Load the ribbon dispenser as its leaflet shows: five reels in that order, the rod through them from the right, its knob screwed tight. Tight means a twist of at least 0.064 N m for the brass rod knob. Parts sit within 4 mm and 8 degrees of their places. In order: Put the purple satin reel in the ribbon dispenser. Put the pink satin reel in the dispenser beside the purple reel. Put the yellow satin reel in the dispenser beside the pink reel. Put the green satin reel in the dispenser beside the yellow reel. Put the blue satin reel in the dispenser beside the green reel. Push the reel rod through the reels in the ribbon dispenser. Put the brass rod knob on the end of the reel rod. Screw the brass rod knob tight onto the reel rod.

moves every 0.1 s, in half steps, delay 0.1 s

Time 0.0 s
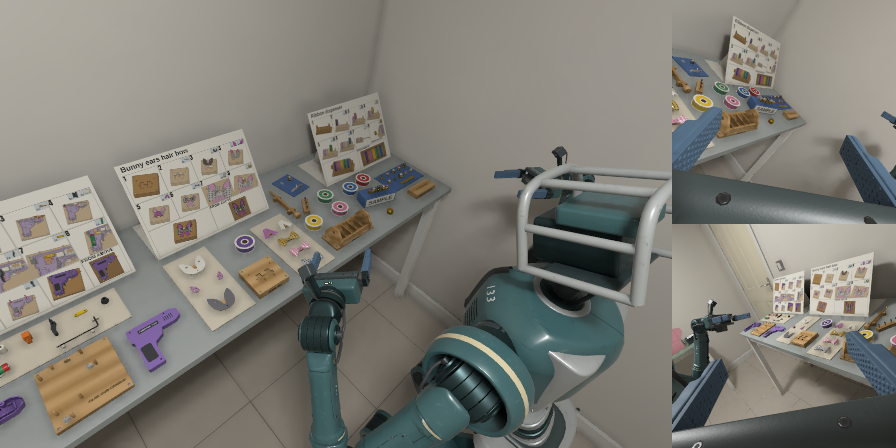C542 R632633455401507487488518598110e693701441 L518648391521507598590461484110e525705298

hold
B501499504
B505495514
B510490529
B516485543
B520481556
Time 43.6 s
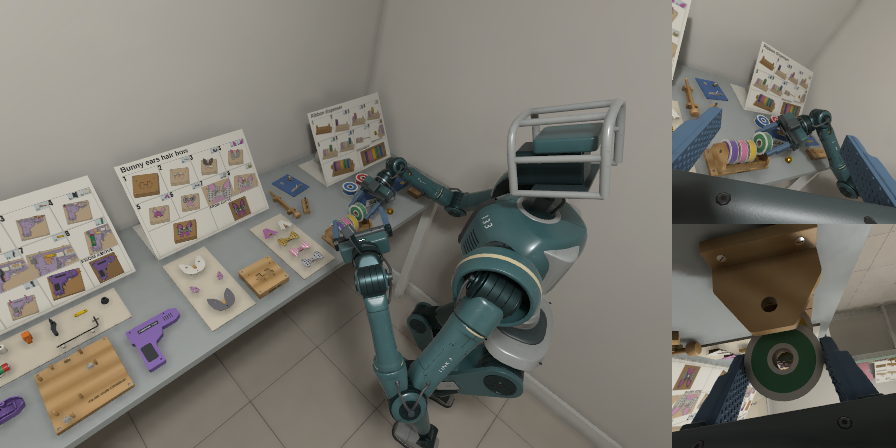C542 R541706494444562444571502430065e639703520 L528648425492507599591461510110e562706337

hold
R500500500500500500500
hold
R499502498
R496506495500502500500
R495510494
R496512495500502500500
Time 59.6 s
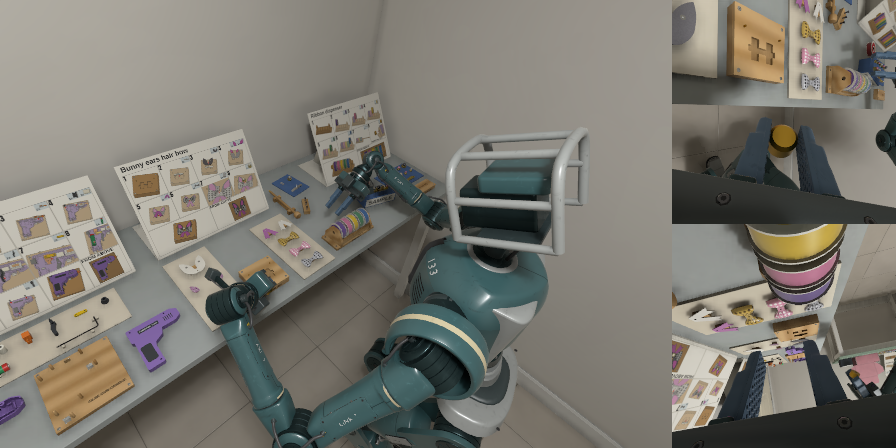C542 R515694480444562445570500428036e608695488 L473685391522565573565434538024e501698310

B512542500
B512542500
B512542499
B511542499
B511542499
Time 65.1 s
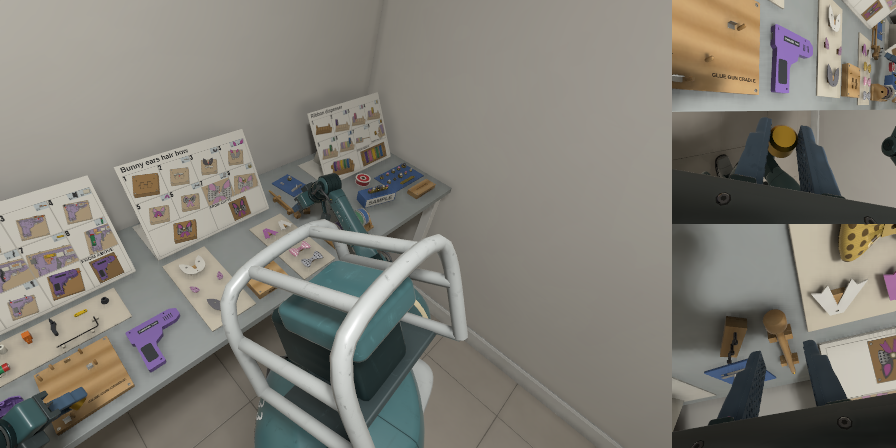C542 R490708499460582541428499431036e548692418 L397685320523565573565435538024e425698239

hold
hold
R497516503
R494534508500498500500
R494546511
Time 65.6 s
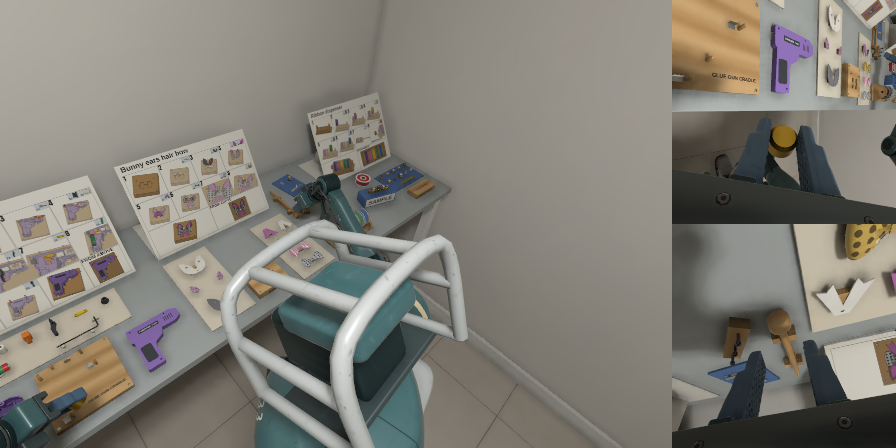C542 R489710500461582542427500431036e548693418 L397685320523565573565434538024e425698239

R494546511500498500500
R495542507500498500500
R497534503
R498526501
R500516500
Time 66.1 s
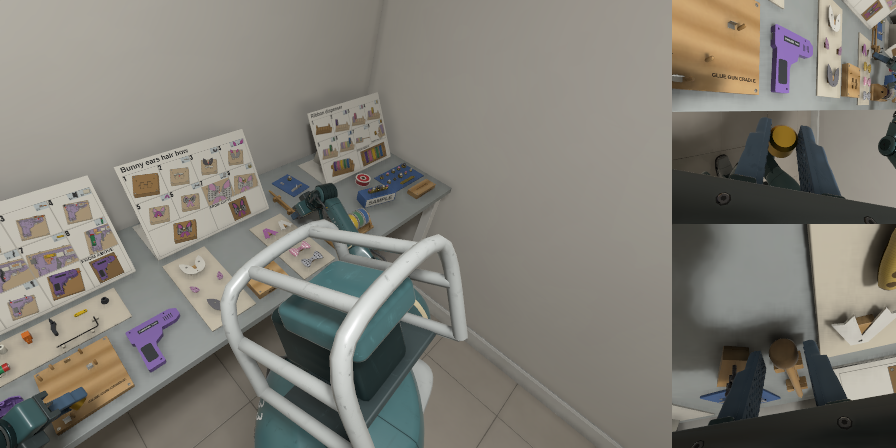C542 R488721501460582541428500430036e547695417 L397685320523565573565434538024e425698239

R500508500
hold
hold
R500500500500500500482
hold
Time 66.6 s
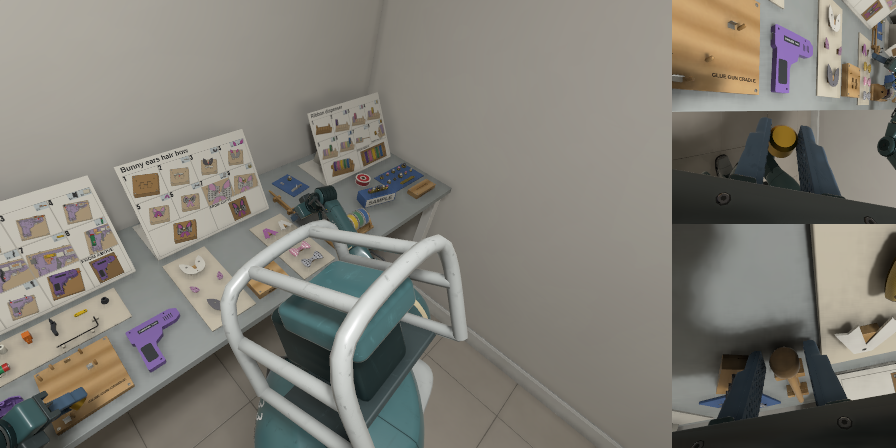C542 R488722501460582541428500430035e546695416 L397685320523565573565434538024e425698239

hold
hold
R500498500
R502492499500500500492
R503482497
R508468491500496500500
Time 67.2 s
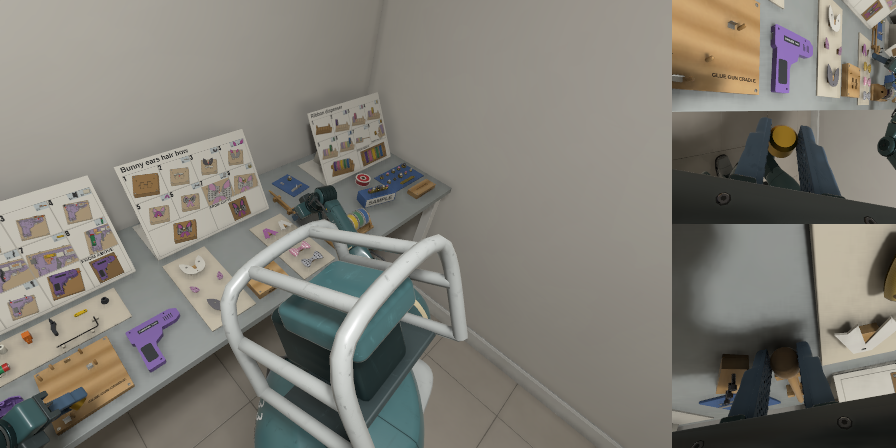C542 R488722501460582541428500430025e547695416 L397685320523565573565434538024e425698239

R515458481500494500500
R528448465500490500500
R537440452500486500500
R534434436500476500500
R524434427500466500500
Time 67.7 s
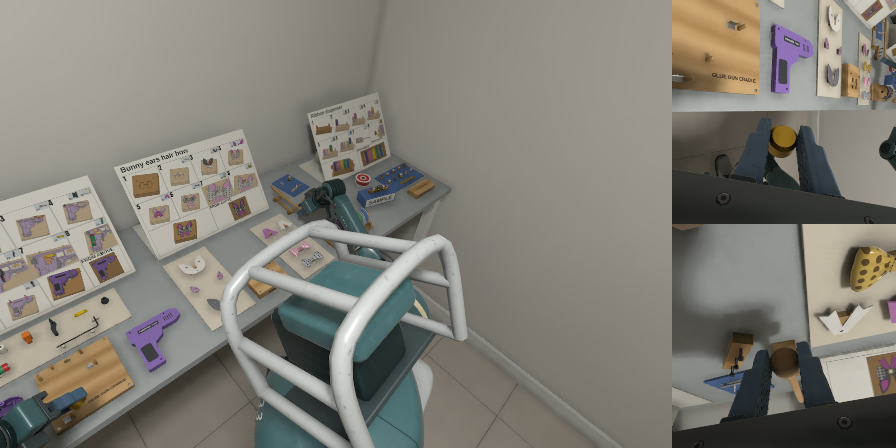C542 R493710495458582539433500426025e554695416 L397685320523565573565434538024e425698239

R506436418500454500500
R487440415499444498500e511488506
R471444409499434498500
R460448408500430500500
R452452412500430500500e505458527
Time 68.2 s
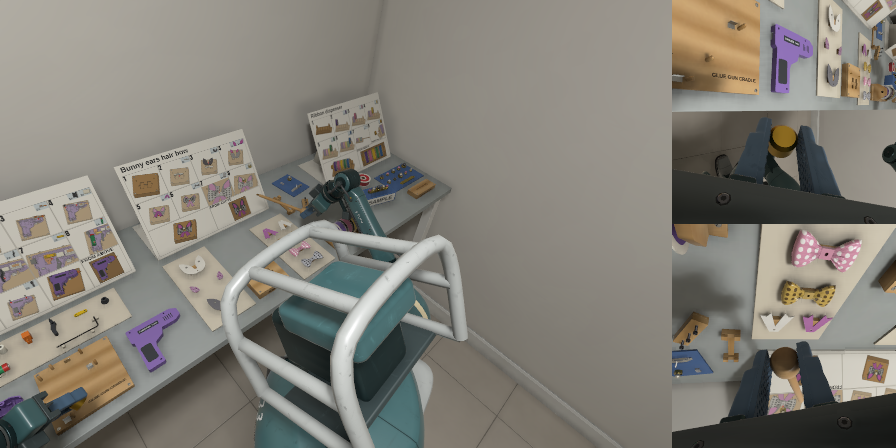C542 R493694474446582518469500405025e560692416 L397685320523565573565434538024e425699239

R447458421500434500500e513438534
R442470442498442501500e492444533
R432478464498452501500e465452533
R429490488498466501500e451462529
R435496504500478500500e445474522
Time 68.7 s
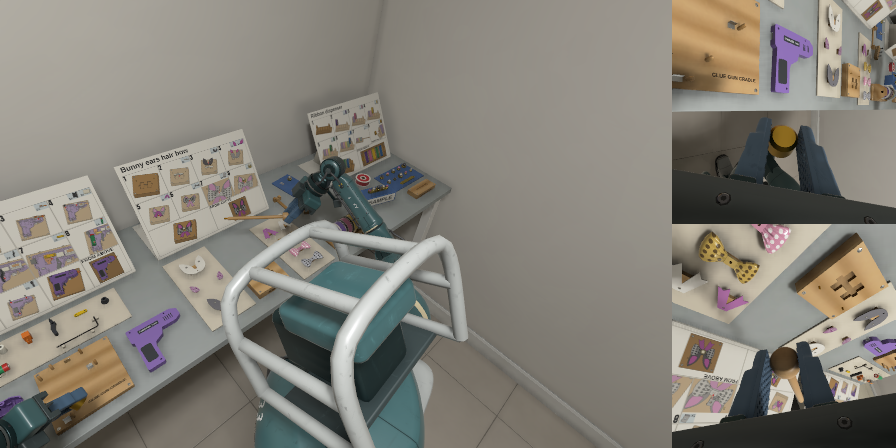C542 R477684456445582485526500403025e555678425 L397685320523565573565435538024e425698239

R448502508498486501500
R464502507501490502500
R483500504
R494500502
hold
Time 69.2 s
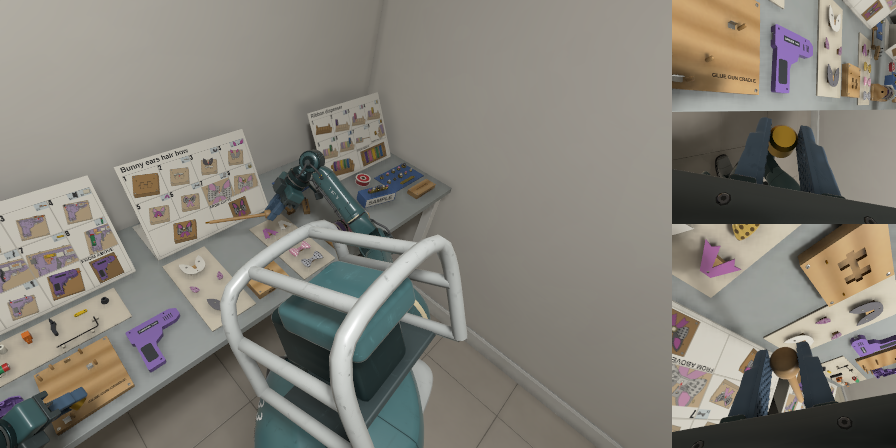C542 R467685458446582480536500407025e547676427 L397685320523565573565434538024e425698239

R500500500
hold
B500499500
B499496499
B499493498
B499490497
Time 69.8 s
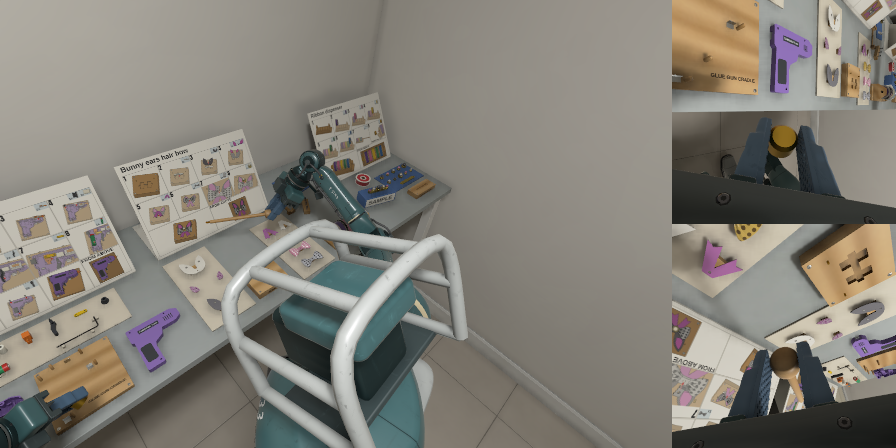C542 R469685459446582480535501406025e548676428 L398685322523565573565434538024e426698241

B498488497
B497485496
B497482496
B497480495
B497478494
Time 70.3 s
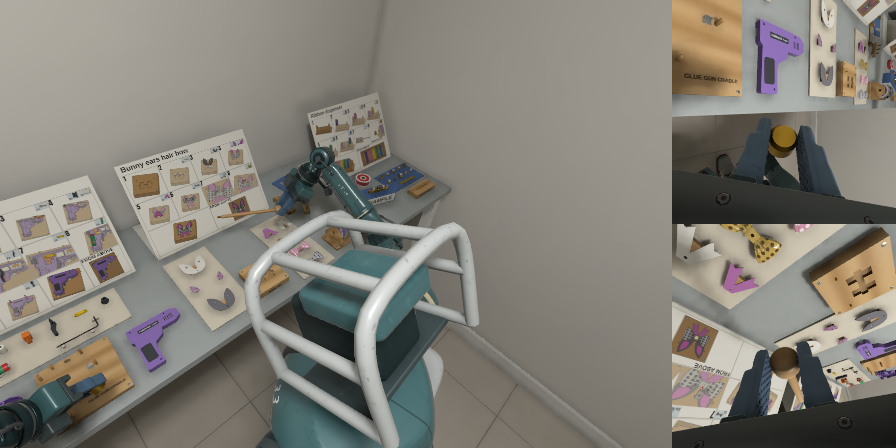C542 R475685465446582481534501406025e554676433 L403685329524565572566434537024e429698246

B496476493
B496473493
B495471493
B495469492
B495467491
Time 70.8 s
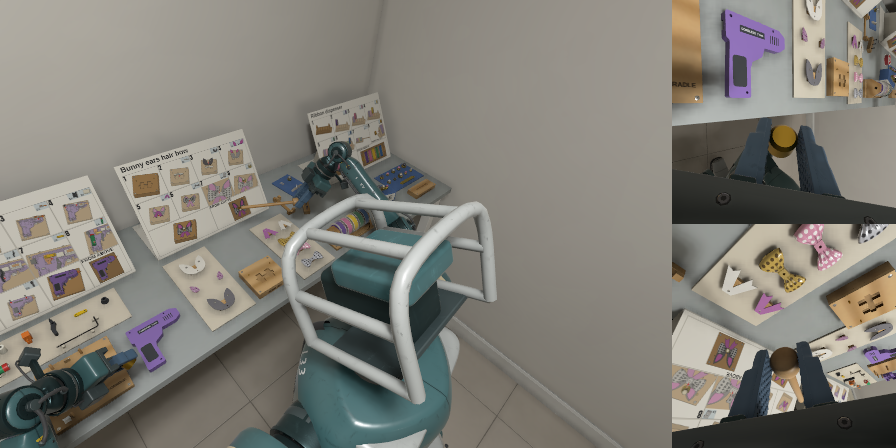C542 R488685477446582482532501405025e566676442 L413685342526565572567434535024e436698259

B494465491
B494463491
B494462490
B494461490
B493461490
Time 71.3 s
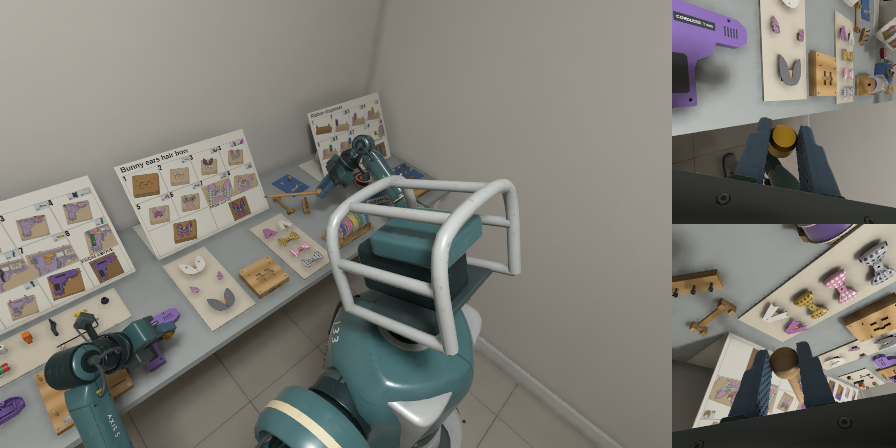C542 R507685492445582484529501404025e582676454 L427685360528565571568434533024e447698275

B493460490
B493459489
B494458489
B493458489
B493458489
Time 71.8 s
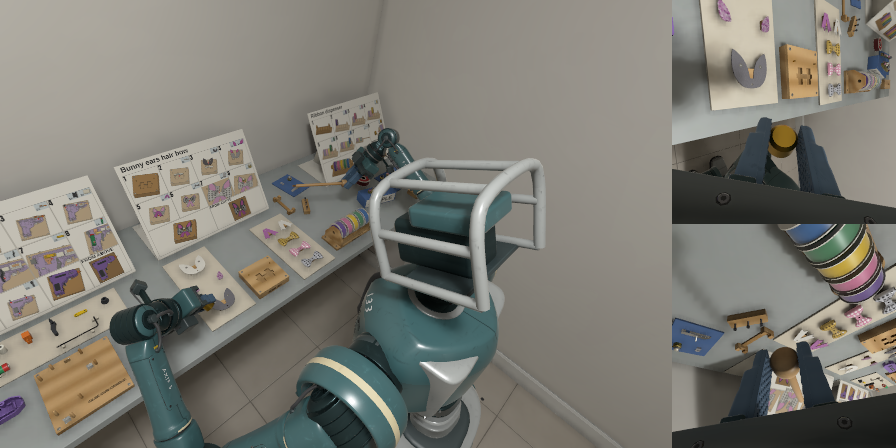C542 R529685509444582486525501403025e602676468 L444685380531565570569434530024e461698294

B493459489
B494459489
B494459490
B493459490
B493461490
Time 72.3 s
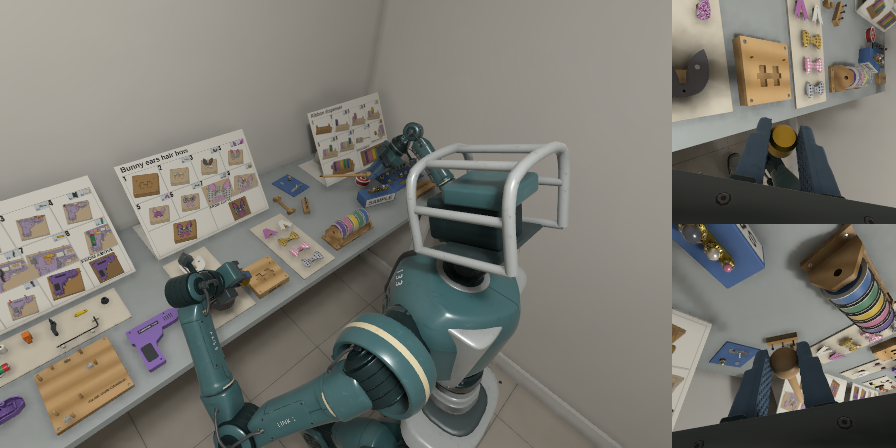C542 R551685525444582488521501402025e623676481 L461685399534565568570434528024e475698313

B493462490
B494463490
B495465491
B495466491
B495468492
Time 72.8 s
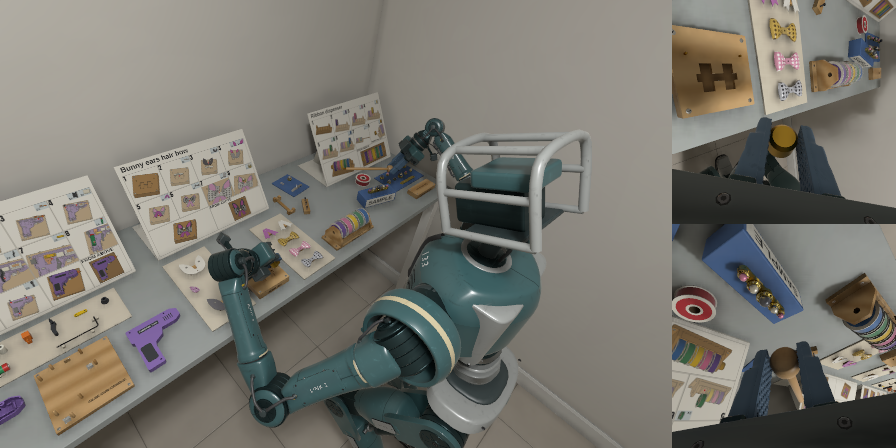C542 R574685539443582490517501402025e646676494 L479685417536565567571434525024e491698333

B495470492
B495471493
B496474493
B496476494
B497478494
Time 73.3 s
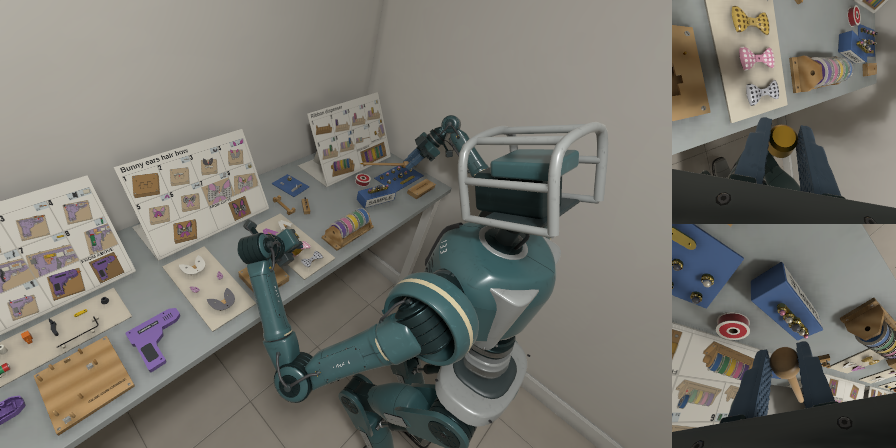C542 R588685548443582492515501401025e659676500 L491685428538565566572435523024e500698342

B497481495
B497483496
B498486497
B498489497
B499492497
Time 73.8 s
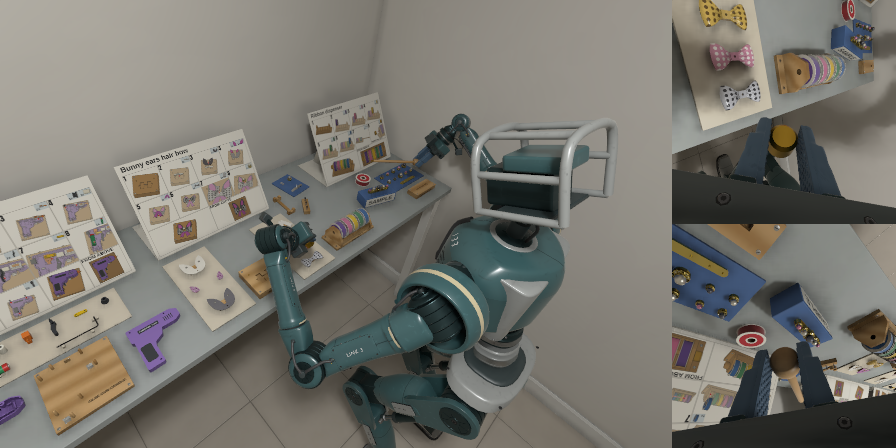C542 R598685554443582493514501401025e668676505 L499685436539565566572435522024e507698350

B499495498
hold
hold
hold
hold
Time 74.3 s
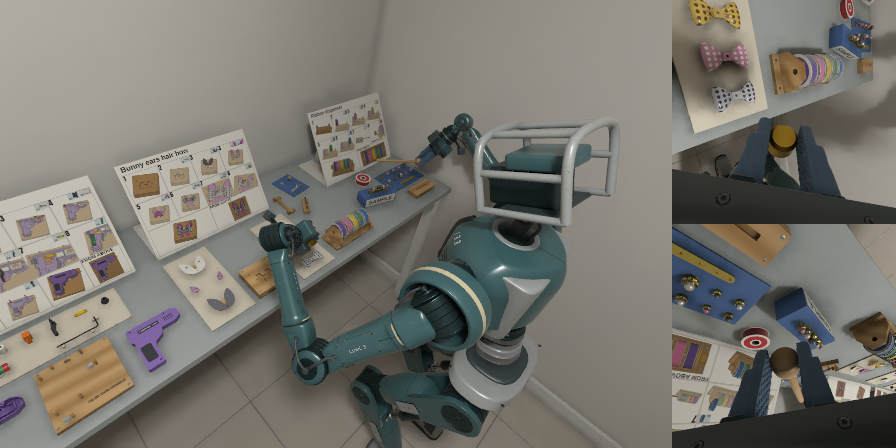C542 R600685555443582493513501401025e671676507 L501685437539565565572434522024e509698352

hold
R508506485500496500500 L504488507493492492500e487484501
R516514467500492500500 L507478515484484482500e474468504
R526522448500488500500 L512478526474472473500
R527530434500482500500 L516490534464462465500
R521542423499472498500 L520510541459454459500
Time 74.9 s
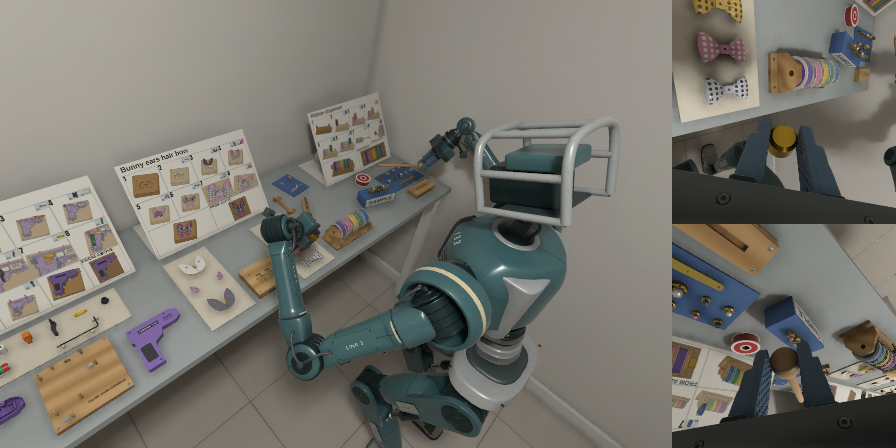C542 R603687549443582491518501402025e677678504 L502682440539567563561430536024e505694354

R510550420497464500500 L520528544453448456500
R489558430497460500500 L521546548451444455500
R471562448500458500500e475532495 L521554548452440457500e514512549
R453562477500462500500e448530508 L521560548452438460500
R445558498500470500500e434524515 L521562548452436463500
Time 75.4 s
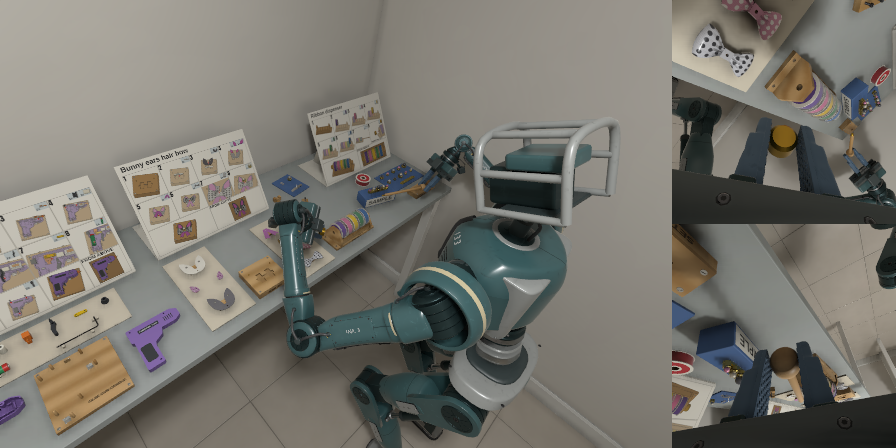C542 R604700531449582473547500412025e681684498 L507690452540575552507441580024e505693366

R445550513500478500500 L521558548451436465500
R450542519500484500500 L521556548453436467500
R463530519500490500500 L518548542459440472500
R475520511 L517540535465448478500
R488508505502498499500 L512526526474460485500
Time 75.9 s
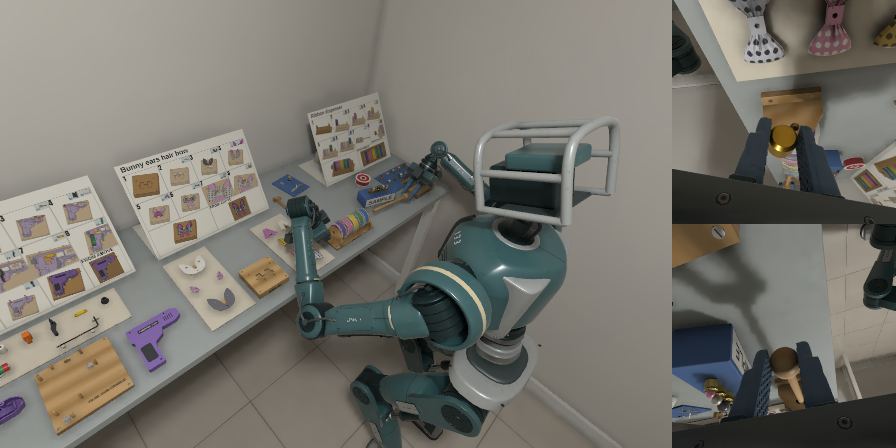C542 R591713533456582463563499423025e665688502 L512705464538583541446484583024e510696378

L507514518482474489500
L502506509492486494500
R500500500
hold
hold
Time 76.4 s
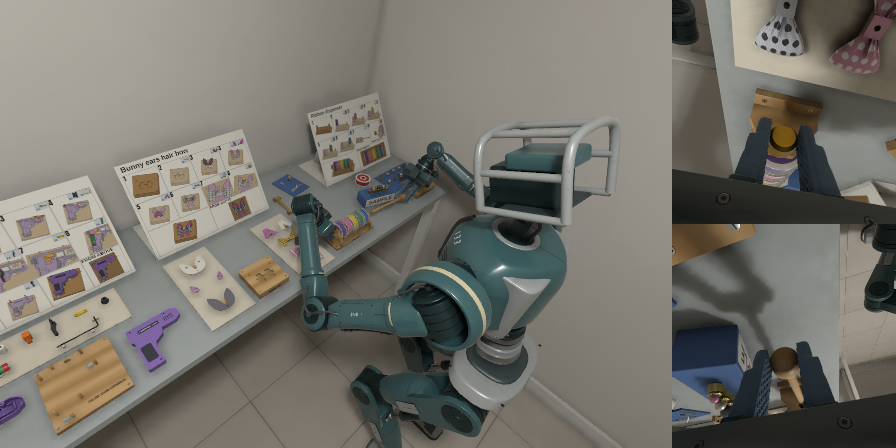C542 R589714534457582463564500423025e664688502 L514709468537585537429500570024e512696383

R493500498500498503500 L499506498
R486500496 L497514500
R480500496498496501500 L497522500
R478500493498496501500 L497524503
R477500488 L496524501
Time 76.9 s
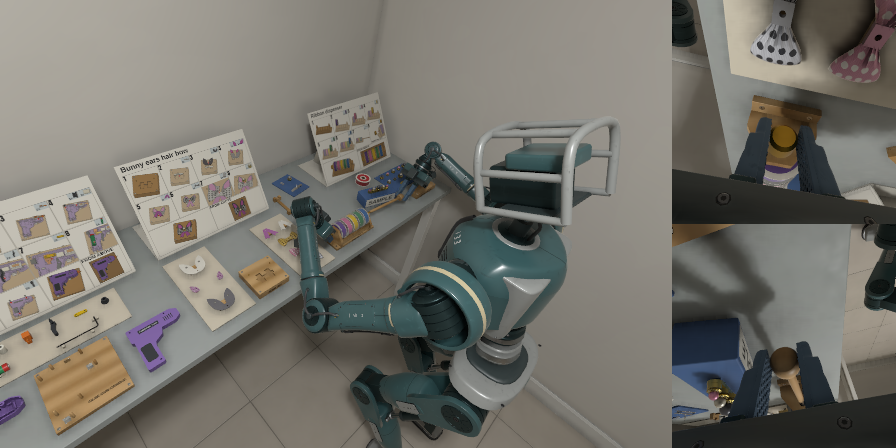C542 R586714533456581462566500425025e662689503 L514713468537585537429500571024e512697382

R478498487500498500500 L497522500500498500500
R478498487500496500500 L497520500
R478500487 L498514501
R482500489500498500500 L498506501
R488500492
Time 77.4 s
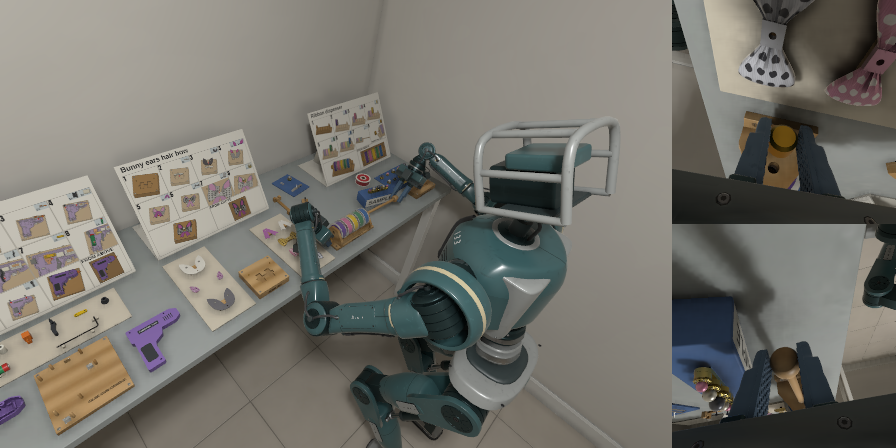C542 R581714530457581461568500426025e658689503 L513718468537585537428500570024e513698381

R493500495
hold
hold
hold
R489500494500498500500
R478500487500496500500
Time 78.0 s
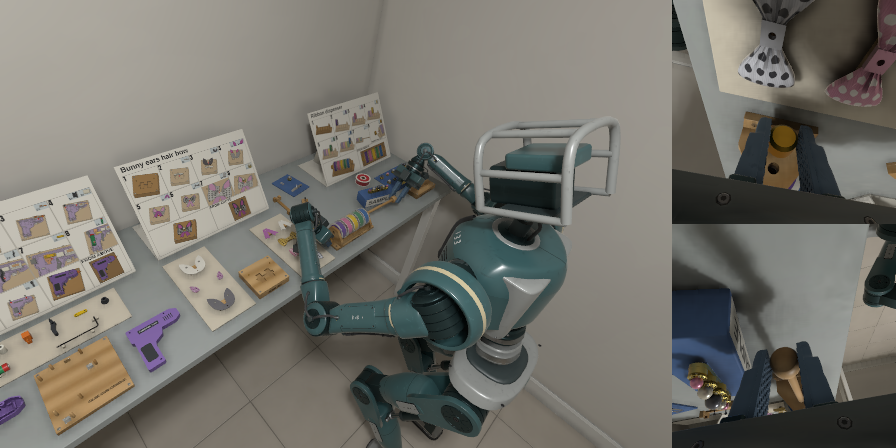C542 R579714529457581461568500427025e657690503 L513718468537585537428500570024e513698381

R468500478500494500500 L500500500
R465500472
R460498466498496501500
R460498466
R465498469500498500500
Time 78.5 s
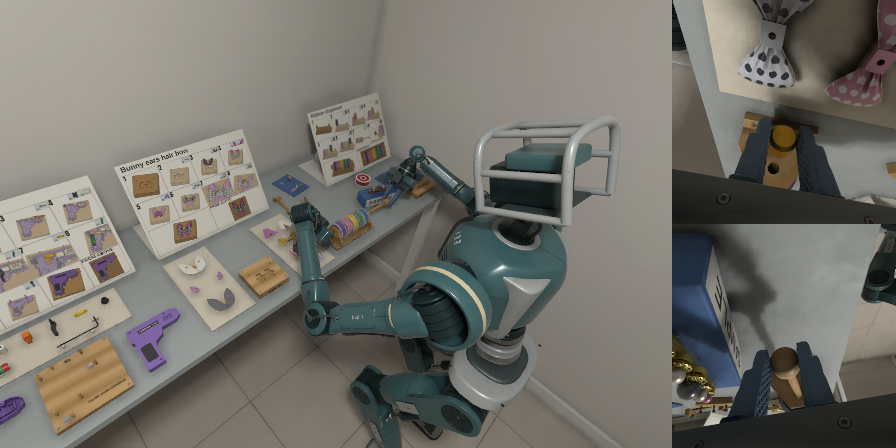C542 R570714522459581458571500429025e651691502 L513718468537585537428500570024e513698381

R475500477500498500500e482510494
R487500488e488510495
hold
hold
hold
R495500494
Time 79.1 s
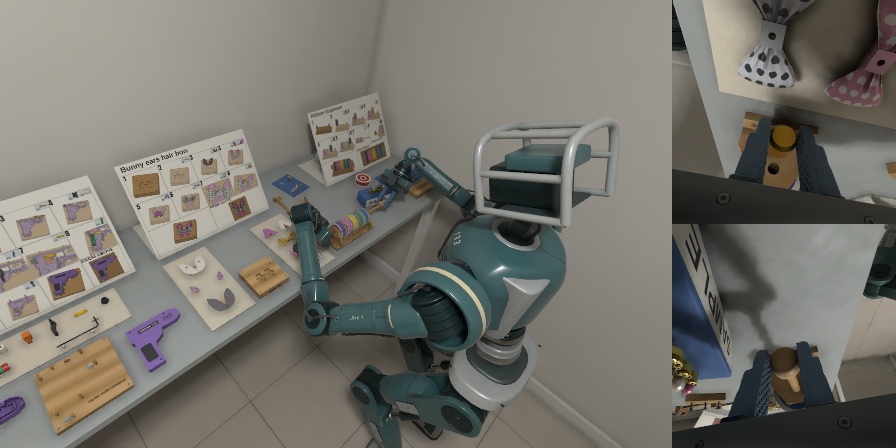C542 R566714518459581458572500430025e647693502 L513718468537585537428500570024e513699381

R487502488
R476502478
R471500472500500503500
R470498468
R468500467
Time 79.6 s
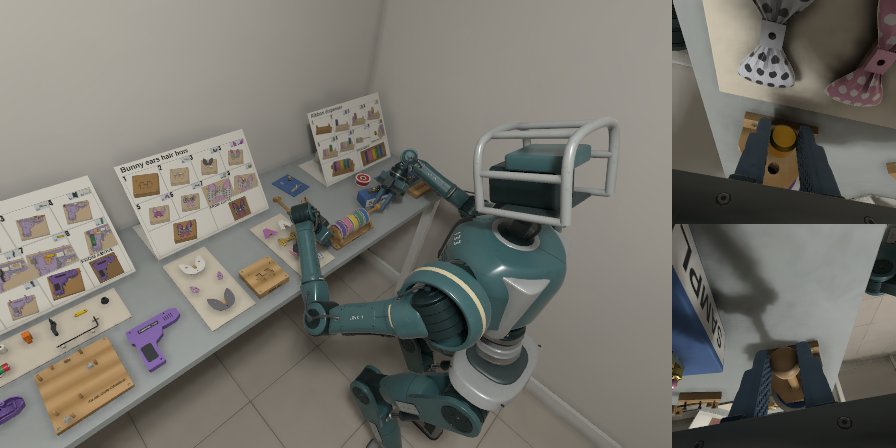C542 R562714514459581458572500430025e645694501 L513718468537585537428500570024e513698381

R470500468
R474500473
R479500479
R485500486
R493500492
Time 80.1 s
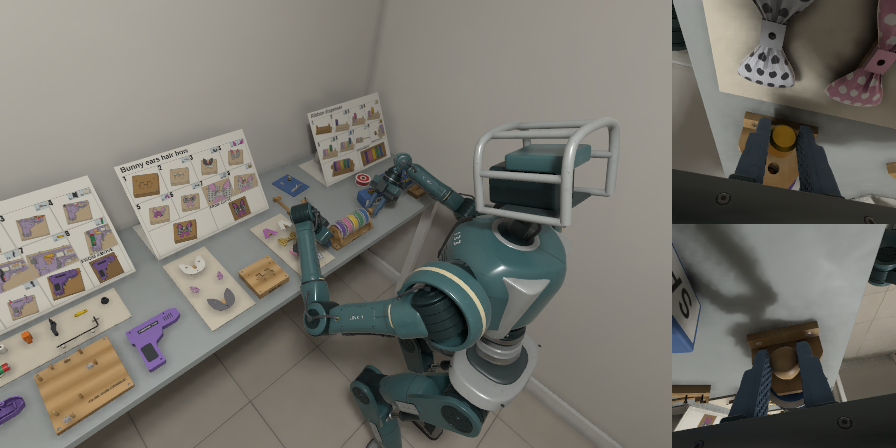C542 R554714507458581458571501430025e641695499 L513718468537585537428500570024e513698381

hold
hold
hold
R499500498499498498500
R496500498
R493498495
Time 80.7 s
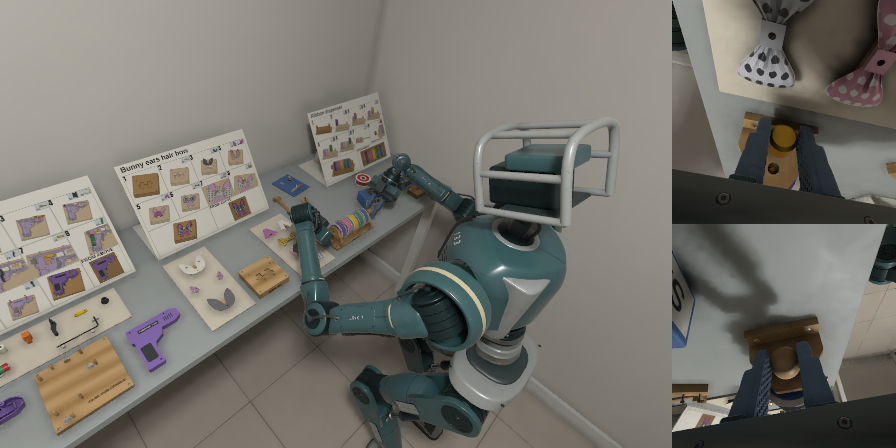C542 R553714506459581458572500430025e640695499 L513718468537585537428500570024e513698381

R493498495
R493500492
R493500492
R493500492
R495500494
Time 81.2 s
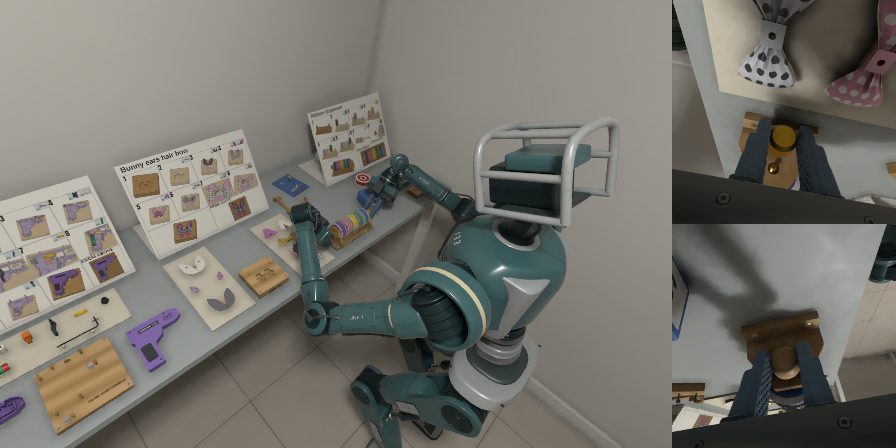C542 R552714504459581458572500430025e638695499 L513718468537585537428500570024e513698381

R495500494
R496500495
hold
hold
L503496500
L504490502
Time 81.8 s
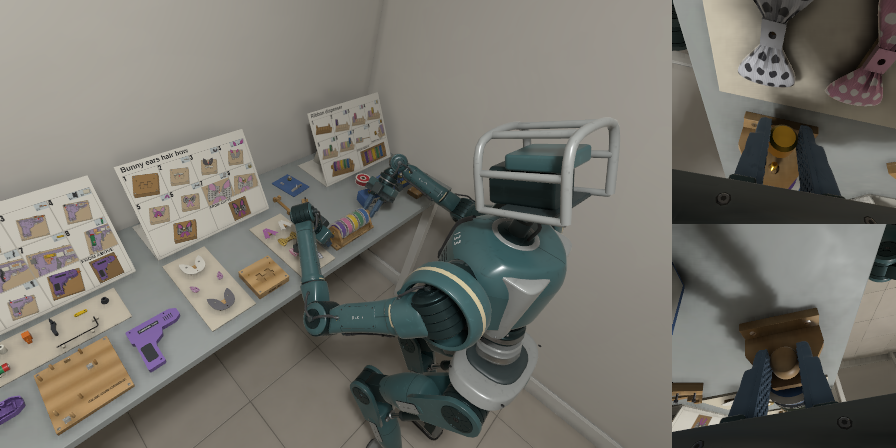C542 R551714504459581458572500430025e637695499 L513718468537585537428500570024e513698381

L505484503
L505482503
L505486503
L504490502
hold
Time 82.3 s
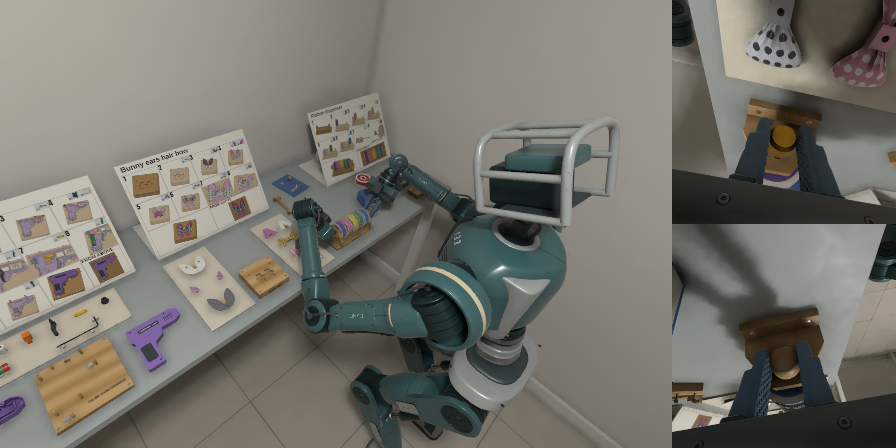C542 R551714504459581458572500430025e637695499 L515714469536585537428500570024e513697382

L500498500
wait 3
L500500500
L501500502
L503500503
L504500505
L505500506
